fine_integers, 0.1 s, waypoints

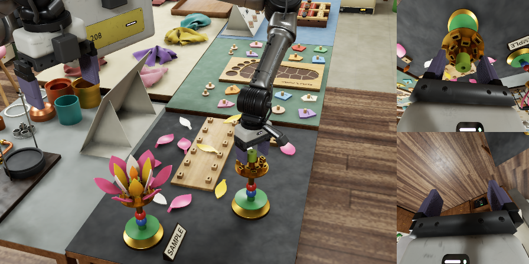R 468 -388 650, 0 0 -100, 0 100 0, 94. L 462 140 207, 0 0 -100, -25 -97 0, 66. Base. Camera 1073 -701 975, -58 60 -55, 74 68 -5
46840,-38777,64992,7,31413,-4,9400,46220,14033,20746,-31157,4003,59,6550,0,0,0

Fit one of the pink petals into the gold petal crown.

46915,-38819,64991,7,31413,-4,9400,46006,13960,23147,-31172,3942,47,6550,-11,-18,3
